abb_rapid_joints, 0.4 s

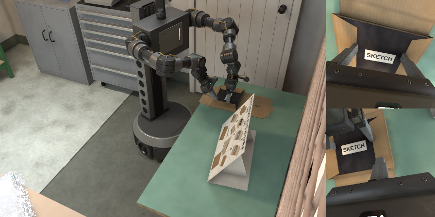R joints 98 17 -107 110 -62 -28 -22, 567 -59 813, 50 20 -84, 37 -93 0, 0. L joints 101 -5 -120 61 -68 24 -2, 612 42 795, 0 0 -100, 35 -94 0, 110. Torso joints 599. Base. Camera 1519 -1310 2062, -58 50 -65, 69 72 -6
T_ROB_R: MoveAbsJ [98.4,16.6,-107.1,110.1,-61.9,-27.8,-21.6], vmax, fine, tool0;
T_ROB_R: g_MoveTo 0.0;
T_ROB_L: MoveAbsJ [101.2,-4.5,-119.9,61.2,-67.6,24.2,-1.8], vmax, fine, tool0;
T_ROB_L: g_MoveTo 109.8;
Set_torso [598.6];
Set_base [0.0,0.0,0.0];

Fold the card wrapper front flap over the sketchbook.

T_ROB_R: MoveAbsJ [102.8,13.5,-107.7,125.1,-70.3,-24.6,-1.5], vmax, fine, tool0;
T_ROB_L: MoveAbsJ [100.6,-4.6,-120.3,60.7,-67.2,24.1,-2.1], vmax, fine, tool0;
Set_base [-0.1,0.0,0.0];
